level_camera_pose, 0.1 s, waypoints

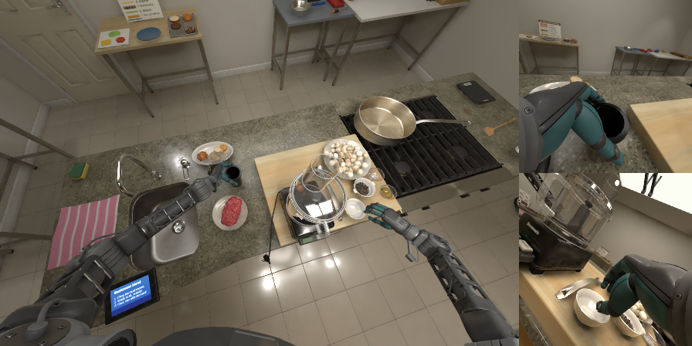R 495 789 155, -36 84 41, -55 -55 63, 26, tips 15 26 124, 21 67 125, 4 68 125, -12 68 122. L -136 814 370, 64 74 19, 28 0 -96, 96, tips 15 12 123, 21 -104 125, 4 -106 125, -12 -106 122. Base. Camera 1851, 0 91 42, 100 0 0
R624697289464584541445445563026t500500500i500500500m500500500r500500500 L466703343564574519528500404096t500500500i500500500m500500500r500500500 B500500500

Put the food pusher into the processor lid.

R624697289463584541445445563027t500499500r500501500 L466704343564575518527500404096i500498499m499500501r500501500
